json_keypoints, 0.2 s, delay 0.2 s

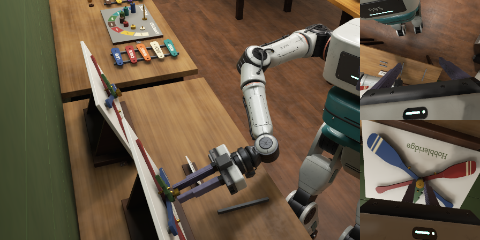R 768 -160 182, 85 -41 -34, 41 91 -9, 27. L 350 130 434, 0 0 -100, 0 100 0, 128. Base. Camera 1249 396 997, -52 -59 -61, -74 68 -3
{"right": {"points": [666.0, -111.0, 222.9, 758.0, -181.6, 183.8, 777.1, -138.7, 179.7]}, "left": {"points": [350.0, 130.2, 553.6, 349.9, 204.1, 433.5, 350.1, 56.1, 433.7]}, "base": [0.0, 0.0, 0.000]}

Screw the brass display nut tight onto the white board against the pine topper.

{"right": {"points": [666.0, -110.8, 222.4, 762.3, -165.4, 174.9, 772.8, -154.9, 188.4]}, "left": {"points": [349.8, 130.1, 553.7, 349.7, 204.0, 433.6, 349.8, 56.0, 433.7]}}
